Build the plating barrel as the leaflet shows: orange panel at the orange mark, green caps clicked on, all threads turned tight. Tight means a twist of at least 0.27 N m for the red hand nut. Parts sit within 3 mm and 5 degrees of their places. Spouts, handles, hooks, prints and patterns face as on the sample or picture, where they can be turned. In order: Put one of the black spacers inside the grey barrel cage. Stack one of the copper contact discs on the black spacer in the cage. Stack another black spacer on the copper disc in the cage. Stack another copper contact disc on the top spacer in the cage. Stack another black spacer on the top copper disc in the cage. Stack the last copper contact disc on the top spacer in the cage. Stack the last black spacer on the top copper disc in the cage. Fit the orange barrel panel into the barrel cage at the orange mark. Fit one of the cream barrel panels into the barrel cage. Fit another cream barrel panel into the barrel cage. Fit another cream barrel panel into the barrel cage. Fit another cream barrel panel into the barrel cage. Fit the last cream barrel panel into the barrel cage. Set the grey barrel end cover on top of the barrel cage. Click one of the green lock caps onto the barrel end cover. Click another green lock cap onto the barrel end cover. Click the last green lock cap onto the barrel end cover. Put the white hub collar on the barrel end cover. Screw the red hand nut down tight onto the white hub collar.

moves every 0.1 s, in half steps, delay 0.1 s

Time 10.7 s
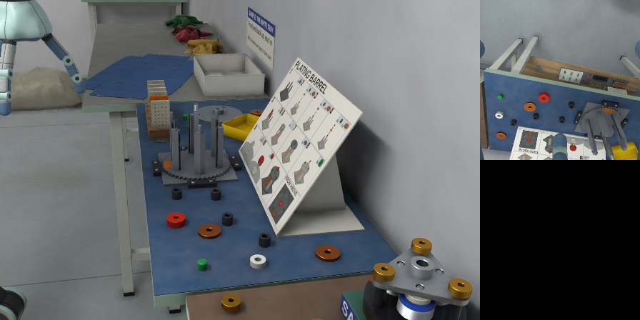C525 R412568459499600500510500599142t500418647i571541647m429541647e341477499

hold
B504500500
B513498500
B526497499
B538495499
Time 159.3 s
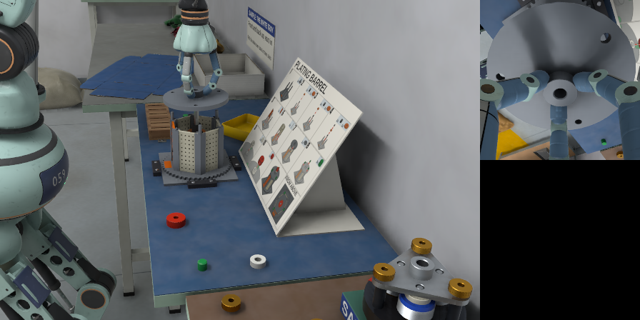C525 R477589534500600500567500425027t500480646i517513646m479510647e404478530

R500500500500500500500
Ri477483485m529486483
R500502503498496501500
R501506504498492501500
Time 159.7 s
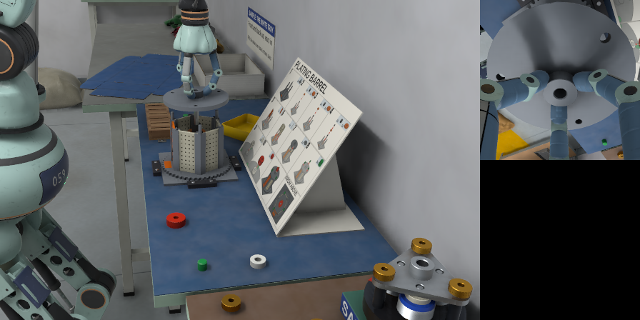C525 R477589533500600500567500425027t500480646i517513646m479511647e404478530

R502510503498490501500m530486482
R501510502500488503500
R500510500500490503500
R500512500498490501500
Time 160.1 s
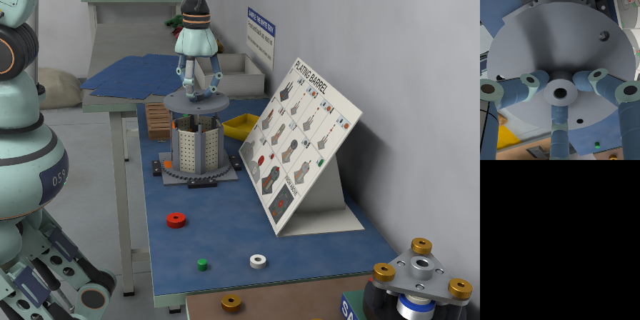C525 R477592534498600499573501431027t500480646i518512646m480511647e407479530

R500512500500492500500
R500510500500494500500
R500510500500496500500
R500510500t499520490i477483484
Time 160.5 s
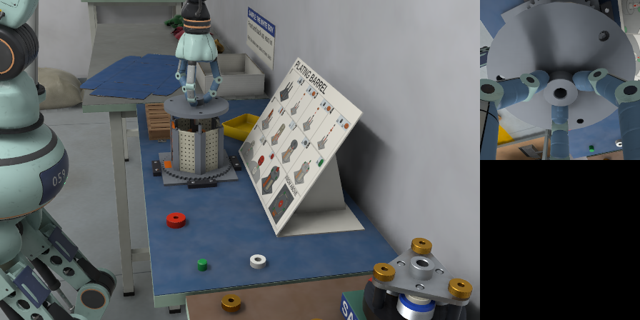C525 R477594534498600498576501435027t500480646i518512646m480511647e408480530

R500510500
R500510500
R500510500
R500510500
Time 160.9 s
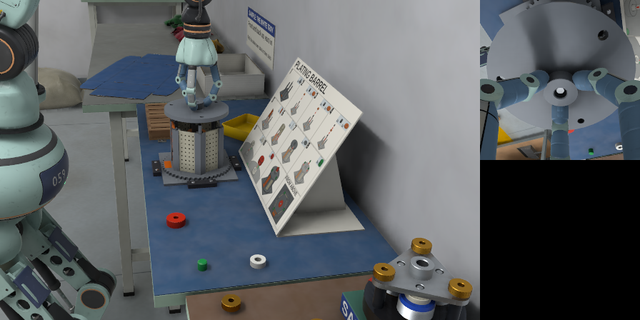C525 R477596534498600499576501435027t500480646i518512646m480512647e410480530

R500512500
R500512500
R500510500
R500500500
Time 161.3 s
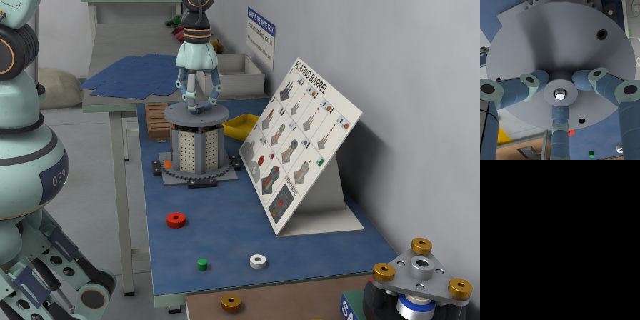C525 R477599534498600499576501435027t500480646i518511646m480512647e411481530

hold
R500500500
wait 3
R500498500500502500500
R500498500500504500500
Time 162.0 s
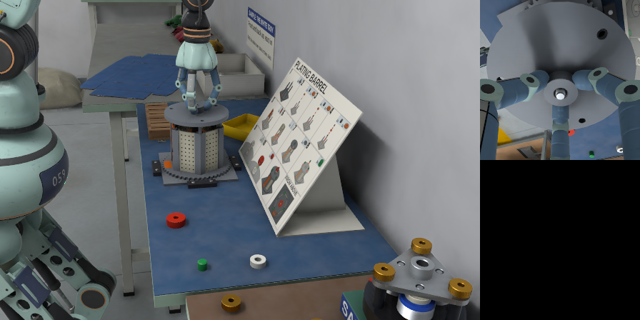C525 R477598534498600499576501435027t500480646i518511646m481512647e411481530

R500498500500504500500
R500498500500506500500
R500498500500506500500
R500498500500506500500t499520490i474487484m527483482
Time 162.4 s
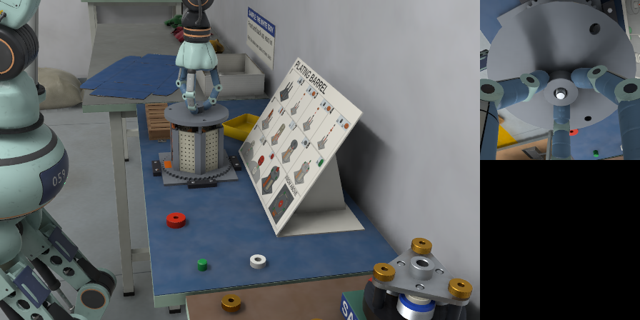C525 R477598534498600499573501432027t500480646i520509646m482513646e411481530

R501498502500506500500
hold
hold
R500500500
R500502500500504500500t499520490i473488484m526482482
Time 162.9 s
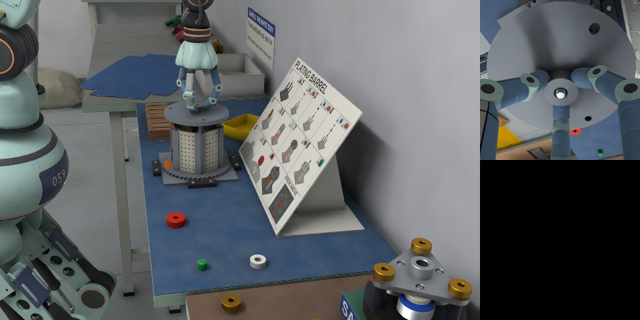C525 R477598534498600499571501430027t500480646i520509646m481512646e411481530

R500504500500506500500
R500504500500508500500
R500504500500508500500
R500502500500508500500
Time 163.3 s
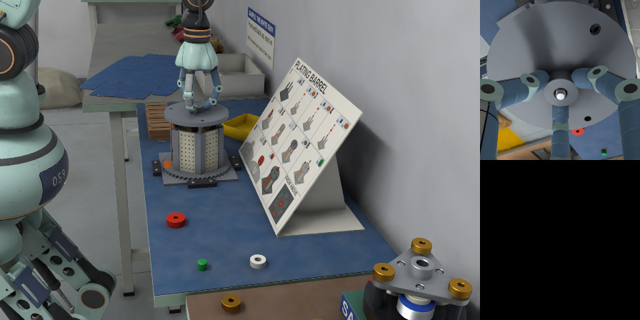C525 R477599534498600499568501427027t500480646i519510646m481512646e411481530

R500502500500510500500t499520490i473489484
R500502500500510500500
R500500500500508500500
R500500500500506500500
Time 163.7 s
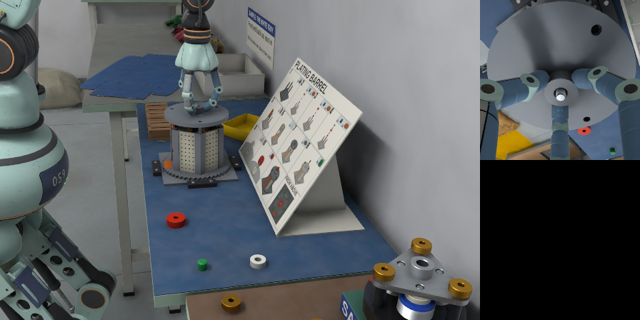C525 R477599534498600499563501422027t500480646i519510646m480511646e411481530

R501500502500506500500
R501502502500506500500
R500502500500506500500
hold
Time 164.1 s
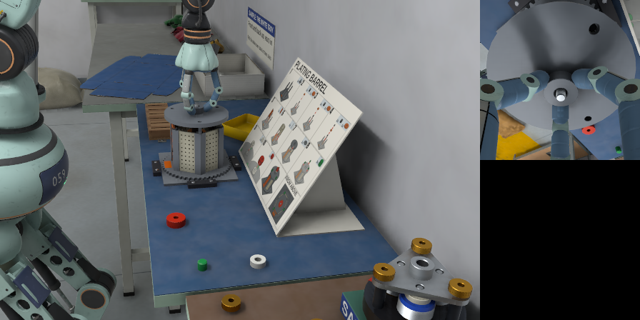C525 R477599534498600499560501420027t500480646i519510646m481512646e412481530

R500500500500504500500
R500502500500506500500t499520490i472490484
hold
R501500502500502500500
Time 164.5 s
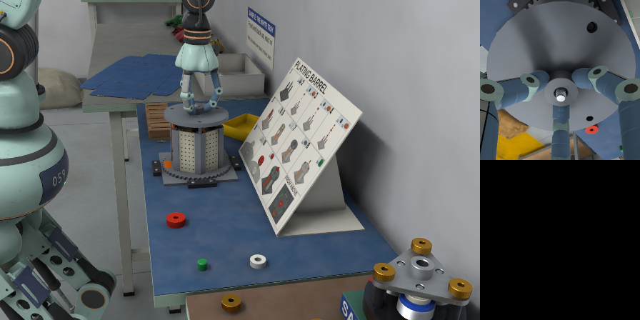C525 R477599534497600499557501418027t500480646i520510646m482512646e412481530

R501500502500502500500
hold
R501502502500502500500t499520490m525481482
hold
R500502500500502500500
hold
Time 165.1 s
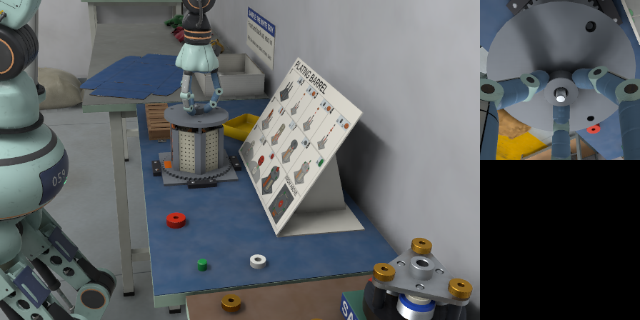C525 R477599534497600499556501417027t500480646i519511646m482512646e412481530

R501500502500504500500
R501500502
Ri472491484m524480483
R501502502
R501502502502502499500
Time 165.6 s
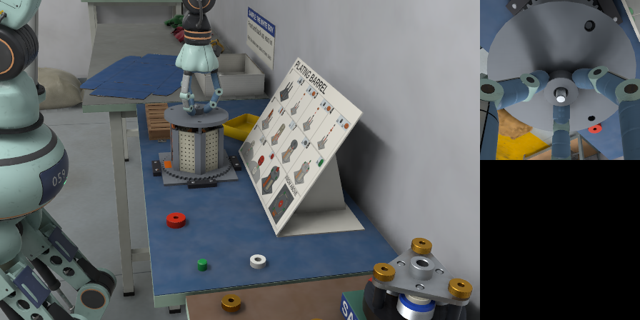C525 R477600534497600499555501416027t500480646i519511646m482512646e412481530

hold
R501500502500502500500
hold
R501502502500504500500
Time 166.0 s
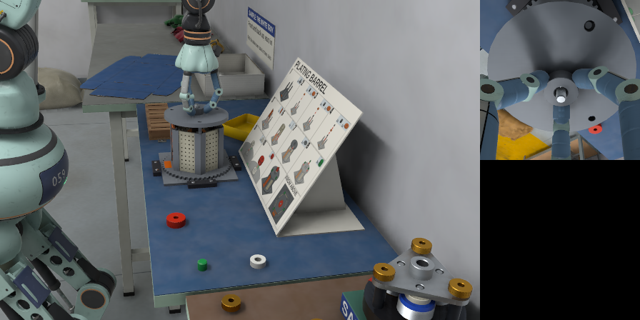C525 R477600534497600499554501416027t500480646i519511646m482512646e412481530

hold
hold
hold
R500500500500500500500i471492484m523479483
hold
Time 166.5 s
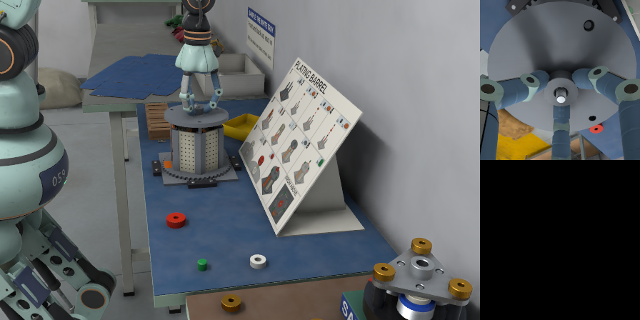C525 R477600534497600499553500415027t500480646i519511646m482512646e412481530

Rm524478482
Rm523478483
hold
R501502502500500500500
R500504500502496499500
R500508500502492499500
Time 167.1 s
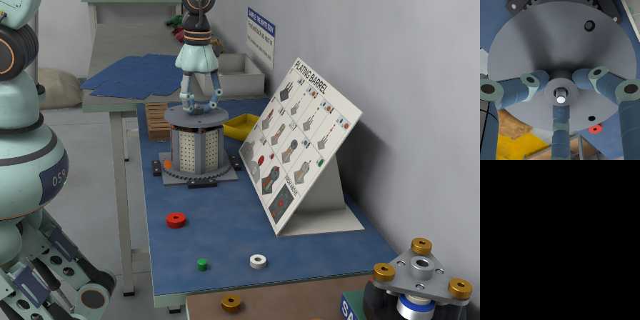C525 R477600534497600499555500416027t500480646i519511646m482512646e412481530

R500510500503492500500
R500512500
R500510500502498499500
R500508500
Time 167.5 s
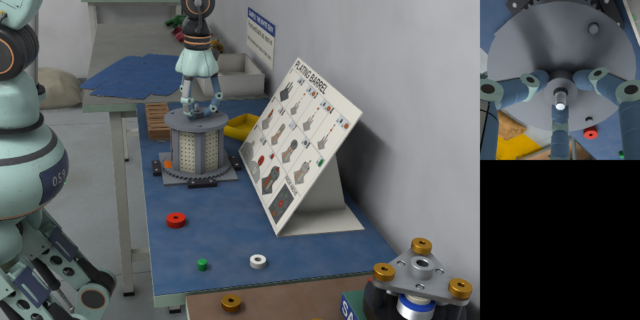C525 R477602534497600500559502419027t500480646i518512646m481511646e413482530

R500508500
R500508500500502500500
hold
R500500500500500500500
hold
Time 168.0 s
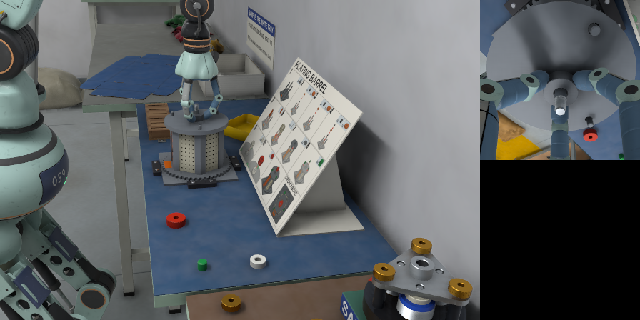C525 R477604534498600500559501420027t500480646i518512646m481511646e414482530

R500500500
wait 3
R500500500500502500500t500512494i483494492m516487491
R500498500t500502499i497499499m503498499
Rt500498500i501501500m499501500
R500496500t500497500i503502500m497501500
R498488501t500492500i506504500m494503500
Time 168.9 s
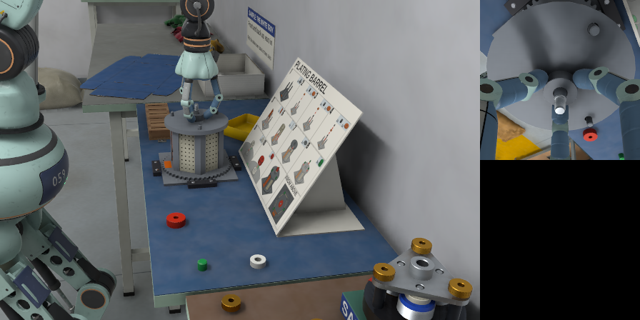C525 R477603534498600500559501419030t500478646i520512646m479512647e414482530

R498472501t500492500i507504500m494503500
R500446503t500494500i504502500m496502500
R498426511t500498500m499501500
R494430544500498500500
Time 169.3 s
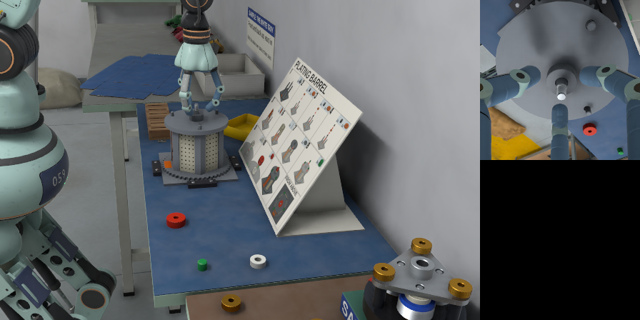C525 R477594535498600500559501419045t500470646i526516646m473515647e407479530

R491452576500496500500
R488482595500496500500
R486508604500496500500
R486526604
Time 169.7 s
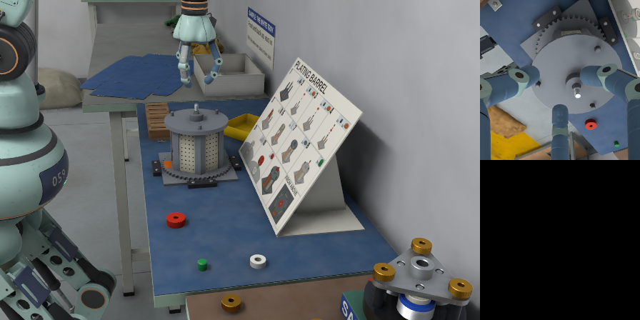C525 R475586548499600500561501421045t500469647i526516646m474515647e403478532

R488536600503496500500
R489546597
R488556593502496499500
R489566587502496499500
